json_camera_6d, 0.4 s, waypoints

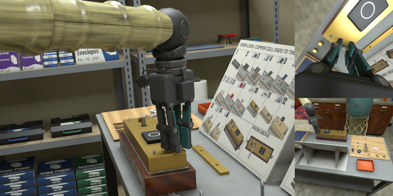R 60 89 881, 8 97 22, 77 -20 60, 19. Camera 381, -8 -97 -21
{"arm": {"position": [0.060, 0.089, 0.881], "rotation": [-0.631, -0.116, 0.767, 0.771, -0.200, 0.604], "gripper": 0.019}}

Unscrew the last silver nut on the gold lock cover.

{"arm": {"position": [0.060, 0.090, 0.881], "rotation": [0.142, -0.223, 0.964, 0.986, -0.051, -0.157], "gripper": 0.019}}
